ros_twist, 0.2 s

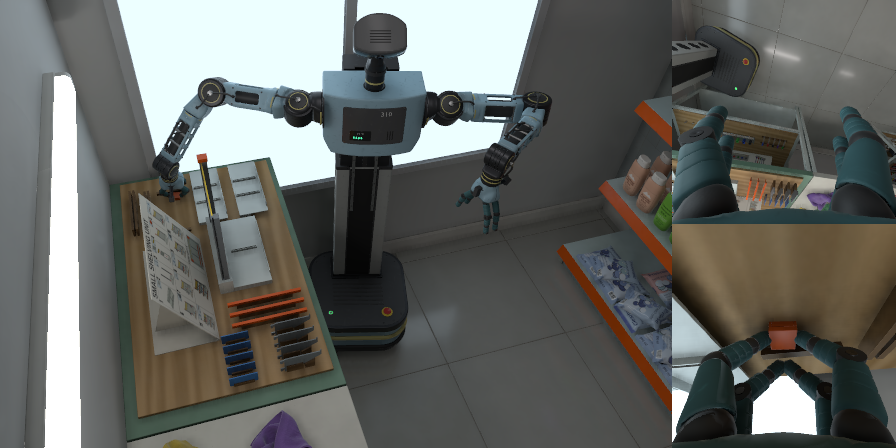R 11 -700 34, -40 -7 -91, 14 -99 2, 21, tips 18 -20 130, 19 18 130, -19 5 130, -19 -5 130. L 357 312 256, 7 -12 -99, 87 49 0, 112, tips 19 66 131, 19 -66 131, -19 -66 131, -19 66 131. Base. Camera 1660 -190 1611, -68 4 -73, 3 100 2

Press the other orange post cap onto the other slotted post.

right_twist: {linear: {x: 0.000, y: 0.000, z: 0.000}, angular: {x: 0.00, y: 0.00, z: 0.00}}
right_gripper: {position: 0.005}
right_thumb: {thumb_x: 0.000, thumb_y: -0.005, thumb_z: -0.001}
right_index: {index_x: 0.000, index_y: 0.005, index_z: 0.001}
right_middle: {middle_x: 0.000, middle_y: 0.004, middle_z: 0.000}
right_ring: {ring_x: 0.000, ring_y: -0.001, ring_z: 0.004}
left_twist: {linear: {x: 0.000, y: 0.000, z: 0.000}, angular: {x: 0.00, y: 0.00, z: 0.00}}
left_gripper: {position: 0.112}
left_thumb: {thumb_x: 0.000, thumb_y: 0.000, thumb_z: 0.000}
left_index: {index_x: 0.000, index_y: 0.000, index_z: 0.000}
left_middle: {middle_x: 0.000, middle_y: 0.000, middle_z: 0.000}
left_ring: {ring_x: 0.000, ring_y: 0.000, ring_z: 0.000}
cmd_vel: {linear: {x: 0.000, y: 0.000}, angular: {z: 0.00}}
